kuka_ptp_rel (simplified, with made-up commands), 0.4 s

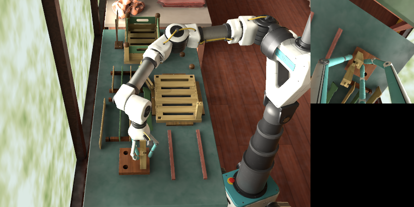R joints 92 15 -111 56 -78 74 -122, 654 -37 104, 0 -1 -100, 95 -32 0, 30, tips 0 -43 200, 9 5 199, -9 6 200. Torso joints 419. Base. Camera 949 829 1328, -27 -65 -71, -93 36 2

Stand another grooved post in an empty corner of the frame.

GRIP(26.5)
SET_thumb({thumb_x 0.0, thumb_y 5.7, thumb_z 0.3})
